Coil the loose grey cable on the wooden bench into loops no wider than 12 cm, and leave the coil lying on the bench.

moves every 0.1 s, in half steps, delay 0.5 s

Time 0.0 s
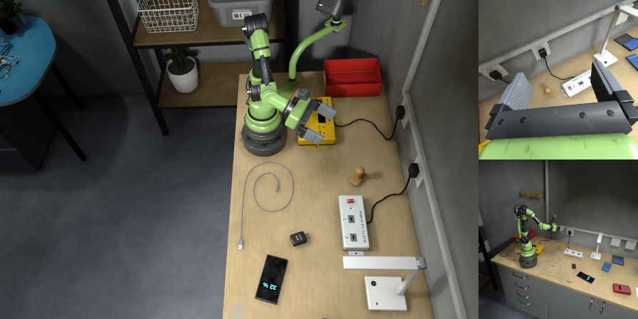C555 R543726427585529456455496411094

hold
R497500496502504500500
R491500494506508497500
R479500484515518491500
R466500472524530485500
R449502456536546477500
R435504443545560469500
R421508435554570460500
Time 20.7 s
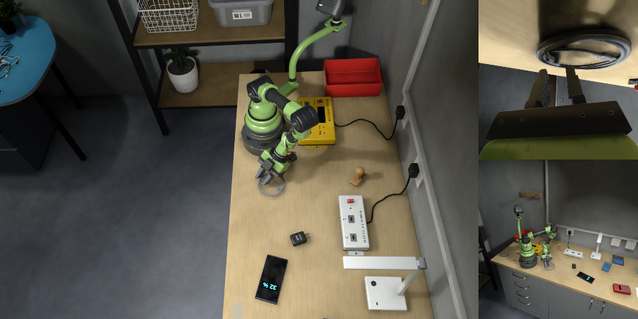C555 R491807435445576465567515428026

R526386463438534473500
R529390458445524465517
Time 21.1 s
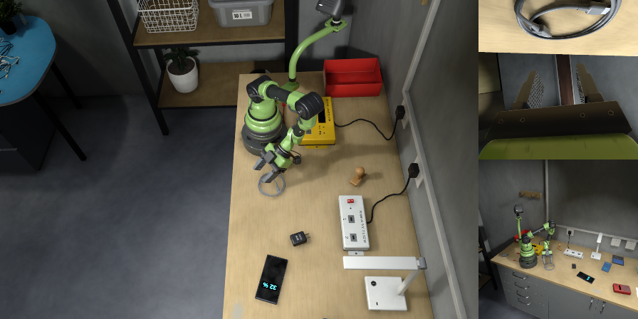C555 R492795434434564462551500414060

R523440469469502477500
R514462479481500485500
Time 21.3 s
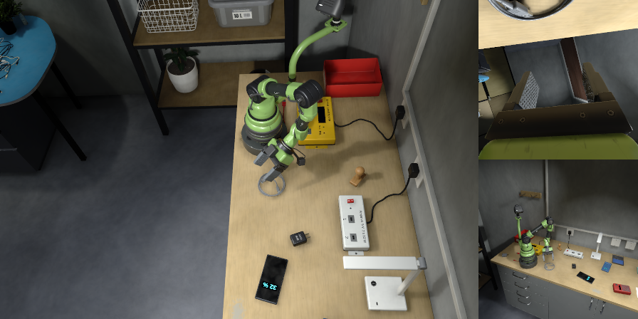C555 R493786432431559459540484410077

R508480488
hold
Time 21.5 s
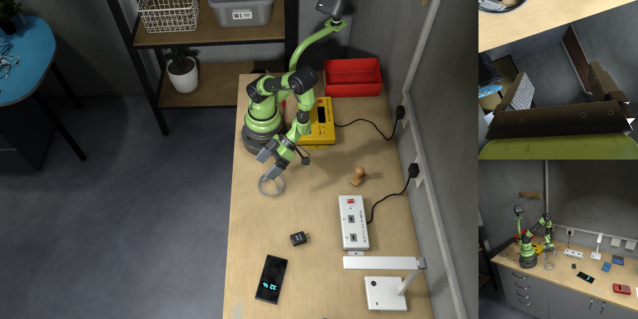C555 R495777428433558455530466411094

hold
hold
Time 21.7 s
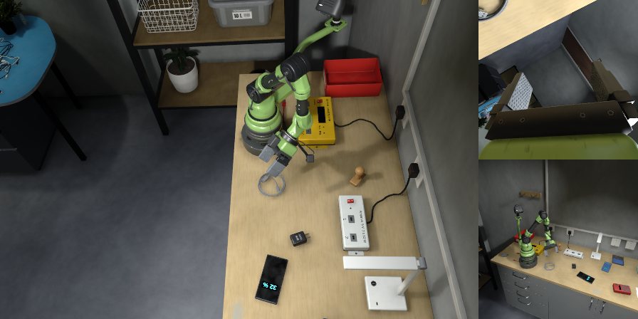C555 R498770425437559450524453415094

hold
hold
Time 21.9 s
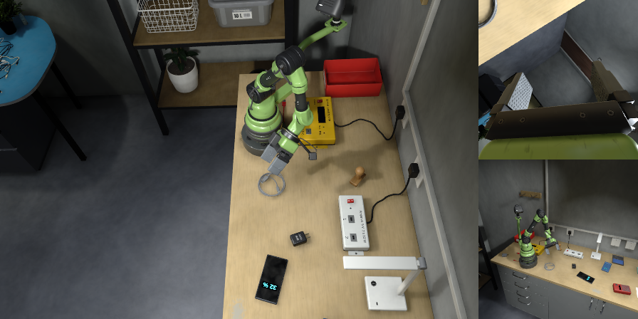C555 R499766423440559446521446418094

hold
hold
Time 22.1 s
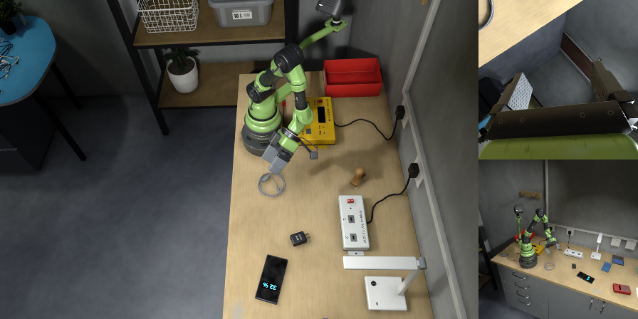C555 R499765423441559445520445419094

hold
hold
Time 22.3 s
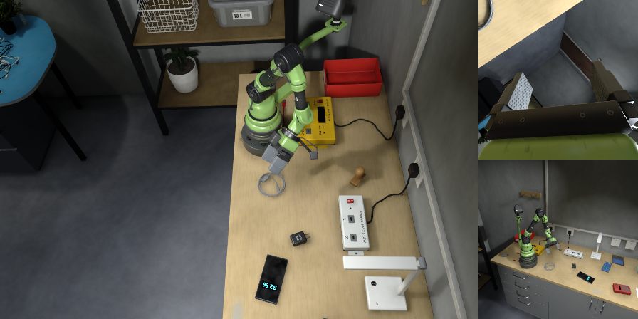C555 R499765423441559445520445419094

hold
hold
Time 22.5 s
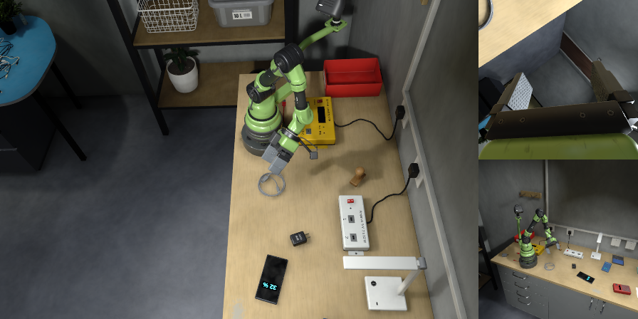C555 R499765423441558445520445419094

hold
hold
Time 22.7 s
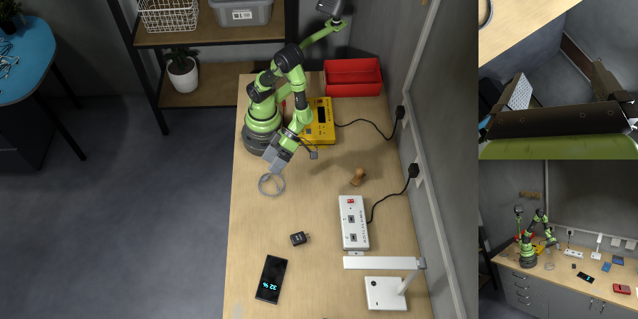C555 R499765423441558445520445419094

hold
hold
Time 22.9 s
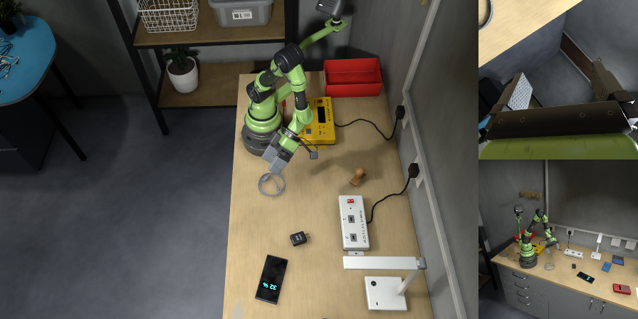C555 R499765423441558445520445419094

done
